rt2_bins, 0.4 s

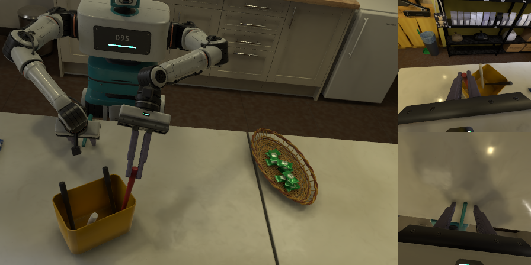R 436 -97 917, -53 0 -85, 0 -100 0, 56. L 764 87 1120, 77 -11 -63, -1 -99 16, 15. Camera 1456 103 1855, -76 14 -64, 6 99 15

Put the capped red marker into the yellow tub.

0 128 128 128 128 127 128 191 130 125 90 128 128 128 244
